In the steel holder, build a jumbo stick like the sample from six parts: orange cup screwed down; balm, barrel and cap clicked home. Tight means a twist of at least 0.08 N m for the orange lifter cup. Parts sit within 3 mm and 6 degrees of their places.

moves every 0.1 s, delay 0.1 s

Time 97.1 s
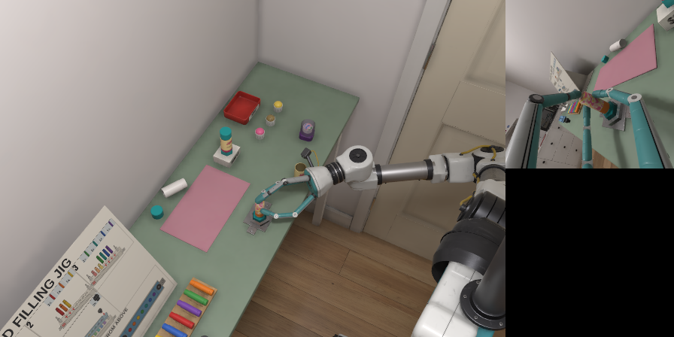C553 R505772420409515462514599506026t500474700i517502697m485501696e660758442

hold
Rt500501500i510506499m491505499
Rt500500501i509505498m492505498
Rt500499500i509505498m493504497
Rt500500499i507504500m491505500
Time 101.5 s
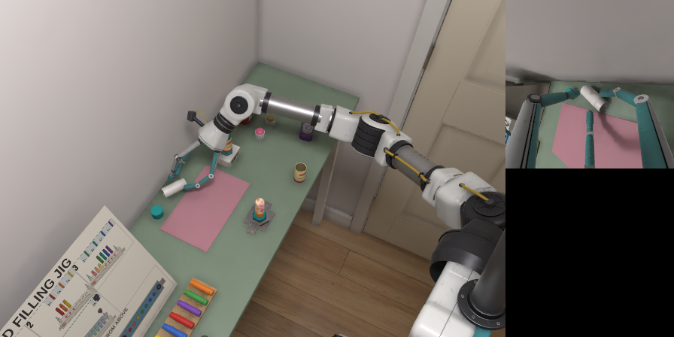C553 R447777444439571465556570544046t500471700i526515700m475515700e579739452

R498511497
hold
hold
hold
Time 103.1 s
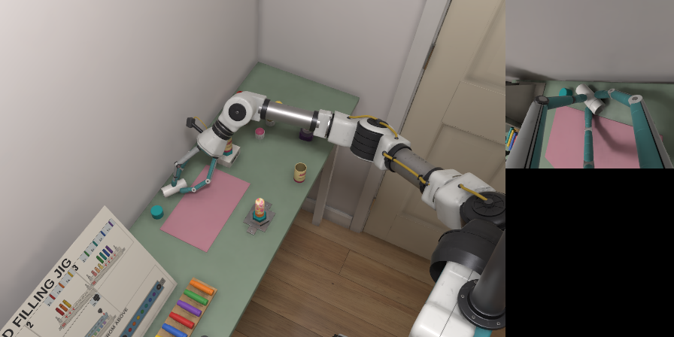C553 R446782443438570465556571544018t500490696i517505698m482505699e578741451

Rt500514495i469487486m532488486
R500502499500500499500
hold
hold
hold
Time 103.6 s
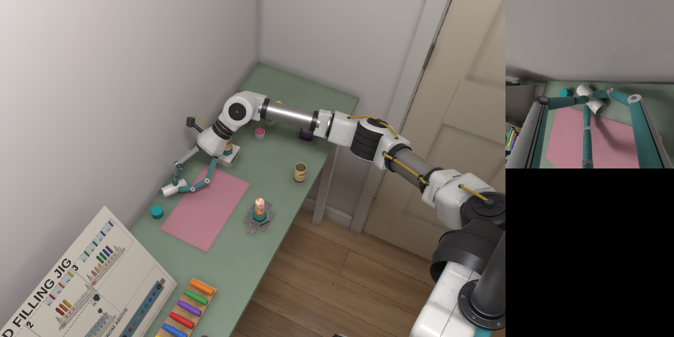C553 R446781443438570465556571543015t500492695i517504698m483503698e578741451

R502486498503499500500
R505468496507496501500
R512446492516490503500
R521435487525483504500t500509498i475493491m525492490
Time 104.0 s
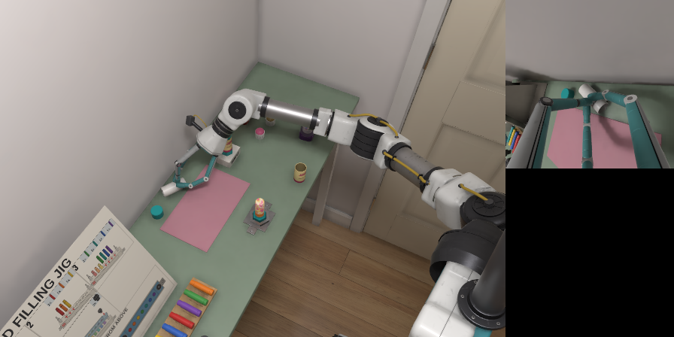C553 R446778443438571466555570546000t500501692i508497694m492498695e578739452

R531436482533478505500
R532451482532478504500t500488507i502508505m499507504
R523471488t500491507i500507504m500506504
R512487494510493500500t500493506i498506503m502505503
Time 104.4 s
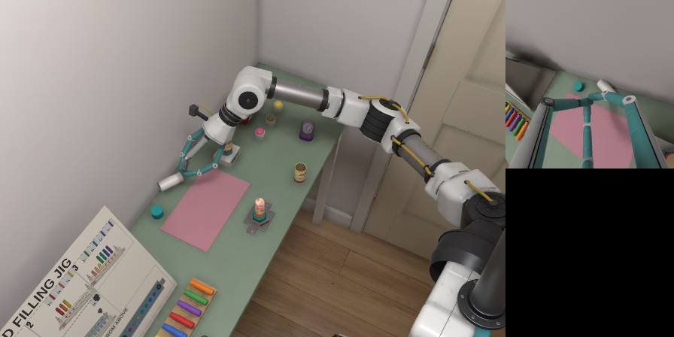C553 R454759440440577477539553575000t500501694i509498697m491499697e584727458

Rt500500502i495501501m504501501
Rt500505500i496498500m505498500
R500498498i495497500m505497500
R500499499499503499500t500503498i497498498m503498498
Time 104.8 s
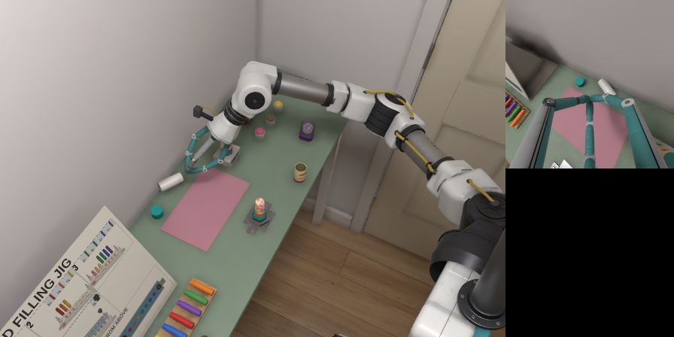C553 R457757439441578480534546582000t500494700i506504700m494504700e585725459

R499499500495510498500t500495499i503502499m497502499
R498499502489519495500t500484499i513507499m487507499
R497499504484529493500t500480500i517510500m483510500
R496500505480536491500t500485500
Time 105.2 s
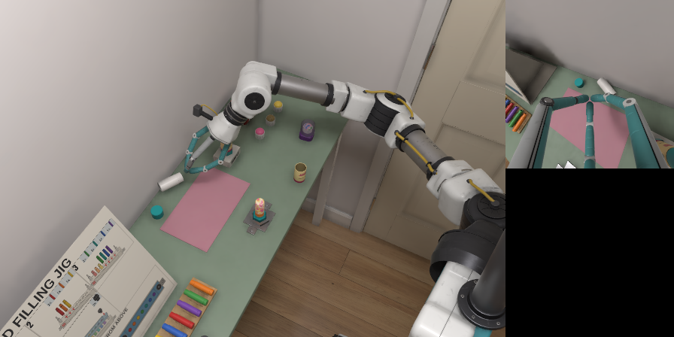C553 R457757439441579482542549576011t500488699i510506699m490506699e585725459

R495501504479541491500
R496502503478542492500
R496502503478543493500
R496502504478543493500
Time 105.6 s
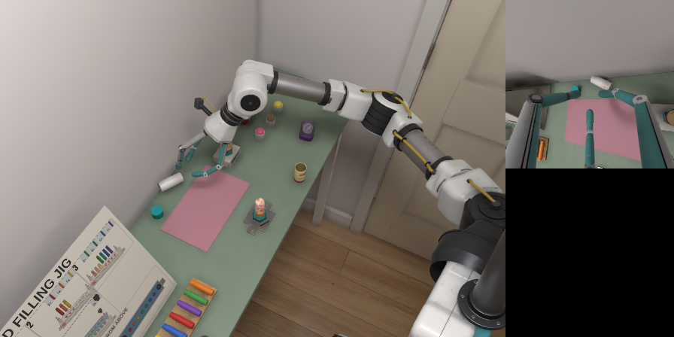C553 R456757442443581488573557538041t500473699i523514699m477514699e583723458

R496502504478543494500
R496503504478543495500
R496504503479544496500
R497504503479544497500
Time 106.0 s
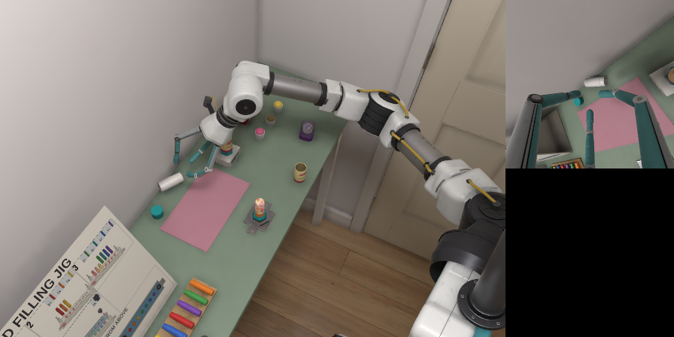C553 R454759444444583495583554486041t500473699i523514699m477514699e580722457

R497504503479544497500
R497505503479544498500
R496505503480544499500
R496506502480545500500
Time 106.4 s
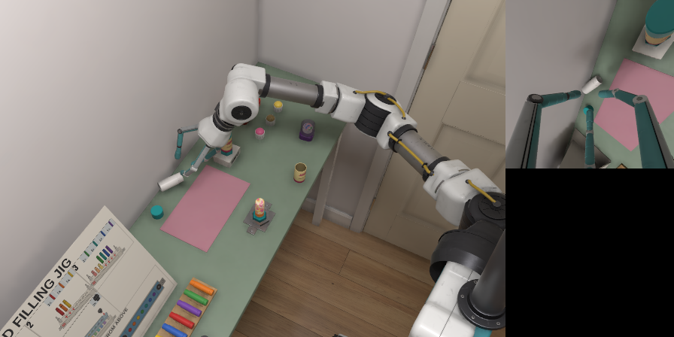C553 R453761446447585501565542436041t500473699i523514699m477514699e578722456

R497506502481545501500
R497507503481545501500
R497508503481545502500
R496509502481545503500
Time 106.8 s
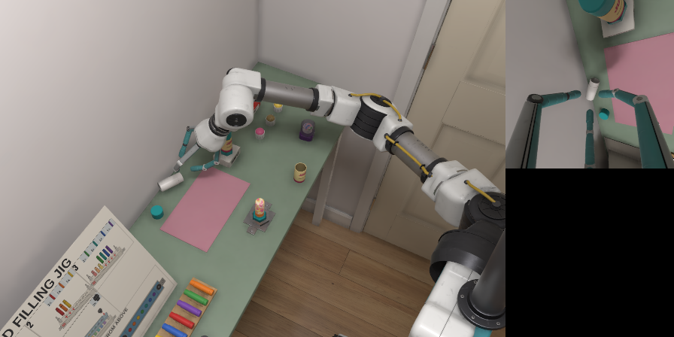C553 R452763448449586509524524406041t500473699i523514699m477514699e575723454

R497510502481545504500
R497511502482545505500
R497513502483545506500
R497515502484543506500
